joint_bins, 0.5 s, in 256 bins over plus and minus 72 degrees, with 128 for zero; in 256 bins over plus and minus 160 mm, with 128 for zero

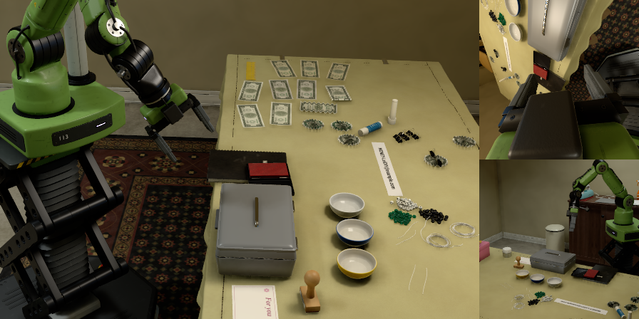R joints -10 33 -20 113 -40 16 29, 450 114 222, 26 43 -86, -22 -85 -49, 94. Torso joints 223. Camera 1423 -697 926, -61 61 -51, 69 72 3

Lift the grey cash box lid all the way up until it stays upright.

152 158 135 132 100 89 111 255 128
